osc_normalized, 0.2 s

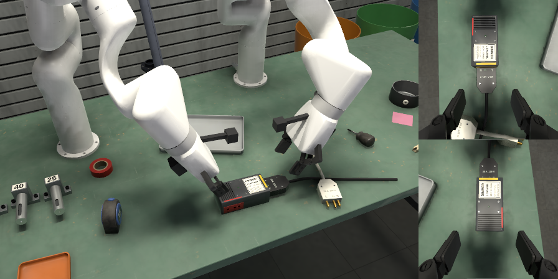R 492 -117 105, 13 47 -88, 96 -26 0, 89. L 542 76 102, -14 -47 -87, -96 28 1, 75. Camera 1045 -472 774, -65 40 -64, 55 84 -3

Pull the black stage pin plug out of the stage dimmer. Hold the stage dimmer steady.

[0.003, 0.004, -0.015, 0.005, 0.004, -0.010, -1.00, 0.009, -0.004, -0.011, 0.000, 0.000, 0.000, -0.69]
